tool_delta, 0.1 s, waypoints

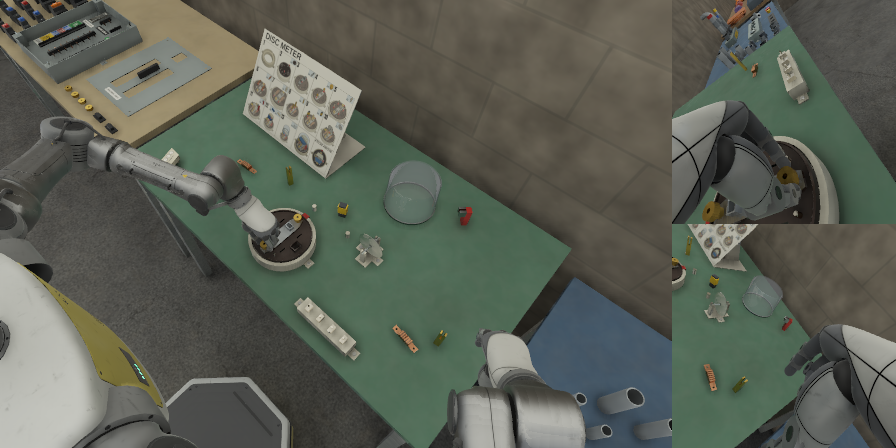R 251 732 171, 0 100 0, 23 0 97, 54, tips 11 2 134, 16 99 135, 7 47 80, -11 43 71. L -193 978 558, -1 100 1, -83 -1 56, 7, tips 16 -35 134, 17 -69 135, 7 -47 79, -11 -44 70. Base. Camera 1044, 0 84 54, 100 -1 0

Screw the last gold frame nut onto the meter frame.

R500499500500500499501t500500500i500500500m500500500r500500499 L499499498501501532493t501484494i502516495m500500498r500500498 B499499500
